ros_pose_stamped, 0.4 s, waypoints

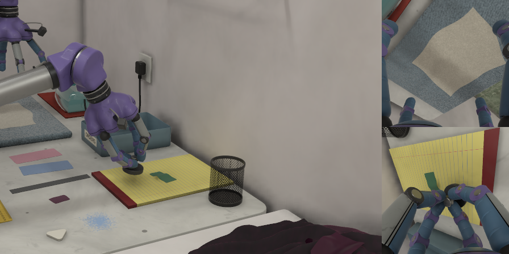R 723 -352 79, 48 -7 -88, -52 78 -34, 13, tips 0 -13 178, 19 1 179, 0 20 179, -14 0 178. L 604 258 151, 0 0 -100, 0 -100 0, 195, tips 0 110 179, 110 0 179, 0 -110 179, -110 0 179. Camera 111 -1534 621, 51 79 -33, 85 -53 5
right_pose: {position: {x: 0.7230, y: -0.3517, z: 0.0795}, orientation: {x: -0.309, y: 0.918, z: -0.112, w: 0.223}}
right_gripper: {position: 0.0126}
right_thumb: {thumb_x: 0.0000, thumb_y: -0.0127, thumb_z: 0.1781}
right_index: {index_x: 0.0191, index_y: 0.0008, index_z: 0.1789}
right_middle: {middle_x: 0.0003, middle_y: 0.0196, middle_z: 0.1790}
right_ring: {ring_x: -0.0139, ring_y: -0.0003, ring_z: 0.1776}
left_pose: {position: {x: 0.6040, y: 0.2582, z: 0.1509}, orientation: {x: -1.000, y: 0.000, z: -0.002, w: 0.000}}
left_gripper: {position: 0.1954}
left_thumb: {thumb_x: 0.0000, thumb_y: 0.1098, thumb_z: 0.1788}
left_index: {index_x: 0.1099, index_y: 0.0000, index_z: 0.1788}
left_middle: {middle_x: 0.0000, middle_y: -0.1099, middle_z: 0.1788}
left_ring: {ring_x: -0.1099, ring_y: 0.0000, ring_z: 0.1788}

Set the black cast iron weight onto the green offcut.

right_pose: {position: {x: 0.7300, y: -0.3519, z: 0.0801}, orientation: {x: -0.308, y: 0.918, z: -0.112, w: 0.224}}
right_gripper: {position: 0.0003}
right_thumb: {thumb_x: 0.0000, thumb_y: 0.0097, thumb_z: 0.1628}
right_index: {index_x: -0.0154, index_y: -0.0004, index_z: 0.1545}
right_middle: {middle_x: 0.0004, middle_y: -0.0154, middle_z: 0.1544}
right_ring: {ring_x: 0.0166, ring_y: -0.0001, ring_z: 0.1549}
left_pose: {position: {x: 0.6041, y: 0.2582, z: 0.1509}, orientation: {x: -1.000, y: 0.000, z: -0.002, w: 0.000}}
